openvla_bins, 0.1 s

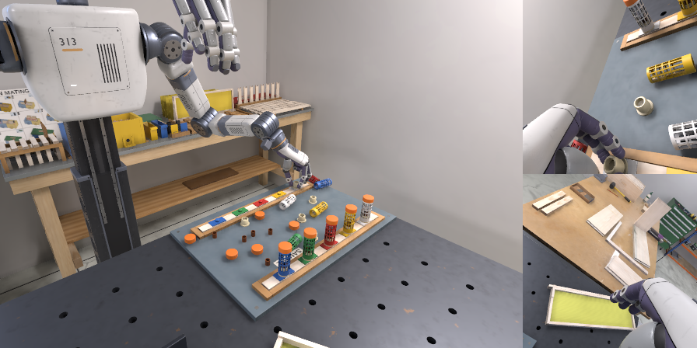R -77 -164 439, -1 90 43, 65 33 -69, 96, tips 15 -12 123, 21 106 124, 4 106 125, -13 107 122, -28 104 102. L 118 30 1048, 3 89 45, -98 -5 17, 13, tips 15 -31 124, 25 -57 126, 6 -61 125, -10 -43 56, -22 -42 51. Base. Camera 1378, 1 -90 -43

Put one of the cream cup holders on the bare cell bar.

128 128 128 128 128 128 255 128 128 128 128 128 128 128 128 128 128 128 128 128 128 128 128 128 128 128 128 128 77 128 134 127 128 119 127 128 122 128 128 128 130 128 129 129 128 128 128
